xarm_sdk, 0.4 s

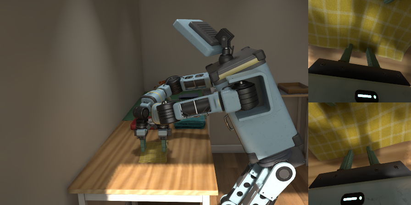R 549 -111 803, -1 2 -100, 1 100 2, 41. L 431 -110 803, 0 0 -100, 0 -100 0, 41. Base. Camera 263 1467 1430, 13 -97 -22, -99 -12 -6
right.set_servo_cartesian([549.3, -110.9, 803.3, 178.7, -0.4, 179.6])
right.set_gripper_position(318)
left.set_servo_cartesian([430.9, -110.3, 802.6, 180.0, -0.1, -0.2])
left.set_gripper_position(319)
base.move(0.0, 0.0, 0.0)

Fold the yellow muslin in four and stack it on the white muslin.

right.set_servo_cartesian([549.7, -110.7, 793.0, 178.7, -0.3, 179.6])
left.set_servo_cartesian([430.6, -110.5, 792.3, 179.9, -0.1, -0.2])
base.move(0.0, -0.2, 0.0)
